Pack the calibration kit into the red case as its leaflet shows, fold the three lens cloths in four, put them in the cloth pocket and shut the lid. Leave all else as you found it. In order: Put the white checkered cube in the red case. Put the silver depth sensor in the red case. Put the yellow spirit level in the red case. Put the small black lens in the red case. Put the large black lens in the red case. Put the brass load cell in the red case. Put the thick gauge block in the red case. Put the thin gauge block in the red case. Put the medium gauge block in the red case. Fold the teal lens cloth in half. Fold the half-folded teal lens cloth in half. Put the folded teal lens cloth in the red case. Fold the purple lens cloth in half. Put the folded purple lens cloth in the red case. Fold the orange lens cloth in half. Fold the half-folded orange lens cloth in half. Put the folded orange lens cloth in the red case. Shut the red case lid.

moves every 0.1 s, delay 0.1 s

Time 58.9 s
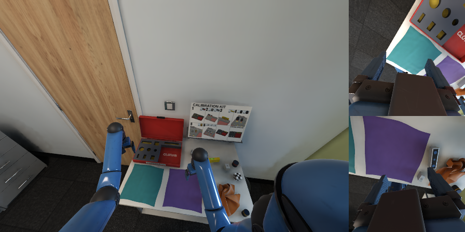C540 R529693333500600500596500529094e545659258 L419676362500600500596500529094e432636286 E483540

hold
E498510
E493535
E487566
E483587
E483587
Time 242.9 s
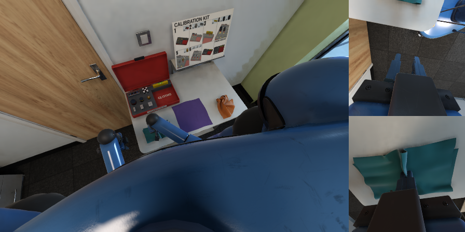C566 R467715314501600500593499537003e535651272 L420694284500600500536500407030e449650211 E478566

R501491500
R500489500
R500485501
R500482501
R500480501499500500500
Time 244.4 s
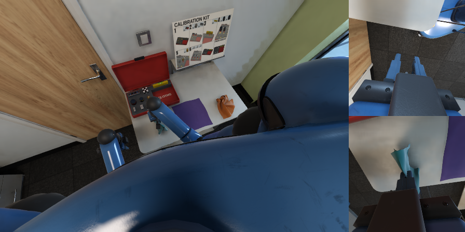C566 R472688325498600500593501537003e532650275 L420694284500600500536500407030e449650211 E478566

R510493522
R510494521
R510495520
R509495518
R508495516
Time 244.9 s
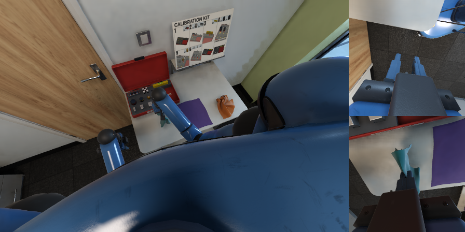C566 R478684337497600502593502537003e530649280 L420694284500600500536500407030e449650210 E478566

R507495513500500499500
R506496511499500499500
R505497509498500498500
R503498506
R501499504
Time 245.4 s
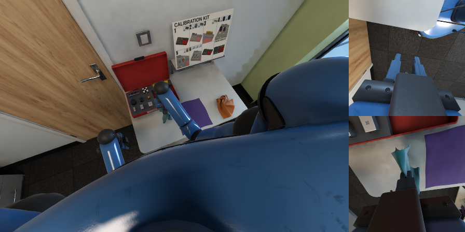C566 R480683343500600500593500537003e529649284 L420694284500600500536500407030e449650211 E478566

R501499501
hold
hold
hold
hold
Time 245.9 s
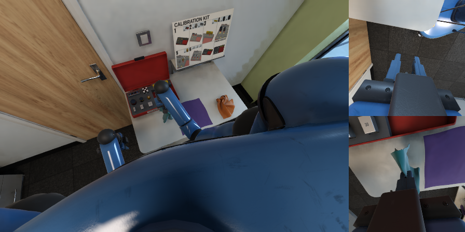C566 R481682343500600500593500537003e528648284 L420694284500600500536500407030e449650211 E478566

hold
hold
R500500500
hold
hold
R500500501500502500500
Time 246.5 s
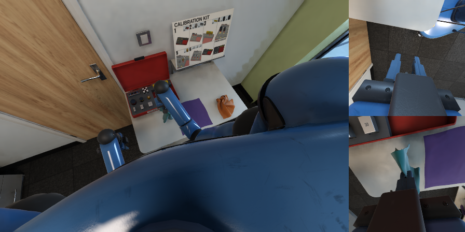C566 R481682343500600500593500537003e528648284 L420694284500600500536500407030e449650211 E478566

R501500501500504500500
R501500501500505500500
R501500502500506501500
R501499502501507501500
R502499502501508501500
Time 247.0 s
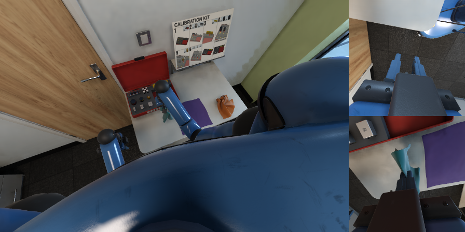C566 R481682344499600500596501528003e529648284 L420694284500600500536500407030e449650210 E478566

R502500503500509500500
R502500503500510500500
R502500503501511501500
R502500504501511501500
R502500504501512501500
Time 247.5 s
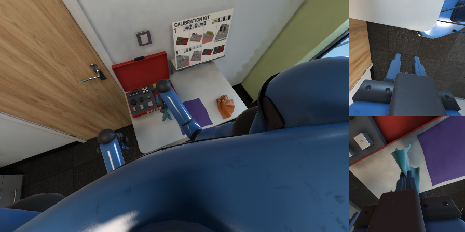C566 R482683346498600502600502509003e529648284 L420694284500600500536500407030e449650210 E478566

R503500504501513501500
R503500504500514501500
R503499505500515501500
R503499505500516501500
R504500505500517500500
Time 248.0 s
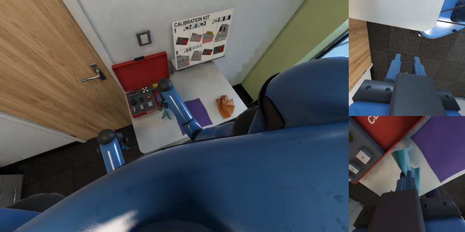C566 R484683349497600503598504481003e530648285 L420694284500600500536500407030e449650210 E478566

R504500505499518500500
R504500505499518500500
R503500505499518500500
R503501505499519500500
R503501505500519500500
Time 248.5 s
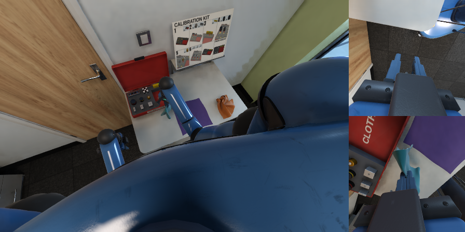C566 R486683351498600502585503448003e529648287 L420694284500600500536500407030e449650210 E478566

R503500506501518500500
R503500506501518501500
R502500506500519501500
R502500506500519501500
R502500506500518501500
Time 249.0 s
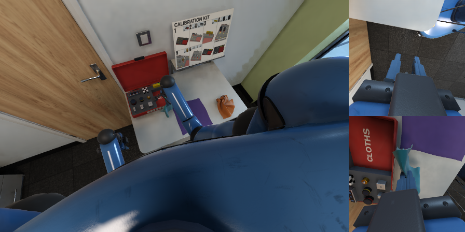C566 R487683355497600504561504421003e529648288 L420694284500600500536500407030e449650211 E478566

R502501505500518500500
R502501506501518500500
R501502511501513501500
R501504517501507501500
R499505520502503501500
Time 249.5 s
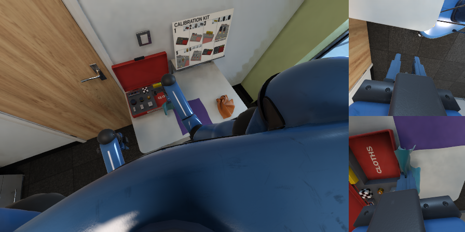C566 R488684360497600505539505408003e529647290 L420694284500600500536500407030e449650211 E478566

R496506522503501501500
R494508521
R494509520502499501500
R494511519503499501500
R494513517503500501500
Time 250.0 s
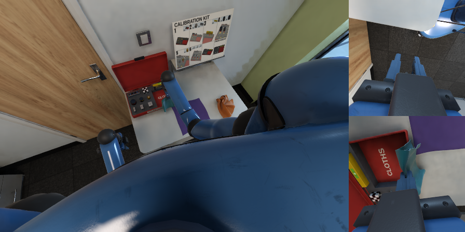C566 R485690372496600509538510408003e526644298 L420694284500600500536500407030e449650210 E478566

R494515516
R494517515502500501500
R495518513503500501500
R495518512
R495517512502500501500
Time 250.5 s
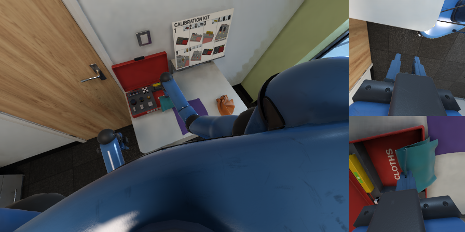C566 R482698379495599512537513408003e524642301 L420694284500600500536500407030e449650210 E478566

R495516512502500501500
R495515512502500501500
R495513513502500501500
R495510513502500501500
R495509513502500501500
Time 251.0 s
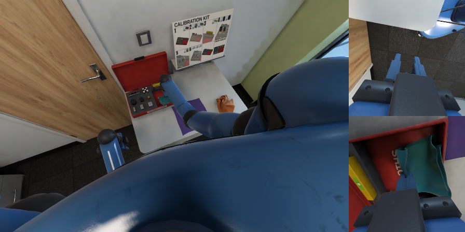C566 R479707387493599515537517409003e520638308 L420694284500600500536500407030e449650210 E478566

R495507513
R495505513501500500500
R495504512501500500500
R495504511
R496503510501500501500
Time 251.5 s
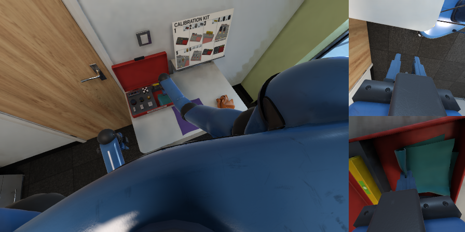C566 R476711394493598517537518409003e517632316 L420694284500600500536500407030e449650210 E478566

R497501509
R497501508501500500500
R496501508
R497501506501500500500
R498500505
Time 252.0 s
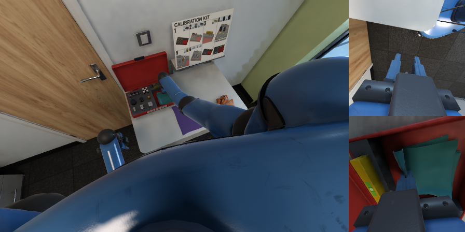C566 R474712398492598519537520409003e514627321 L420694284500600500536500407030e449650210 E478566

R499501502
hold
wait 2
R500500500500500500525
hold
hold
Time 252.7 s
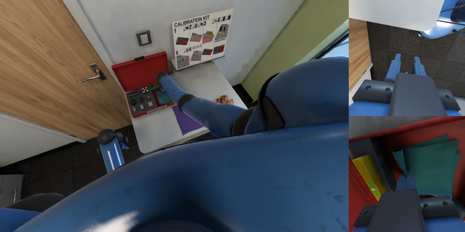C566 R474712399492598519537520409003e514626322 L420694284500600500536500407030e449650210 E478566

hold
hold
hold
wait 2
R499494503 L500500501500500500515
R498488507 L500500502
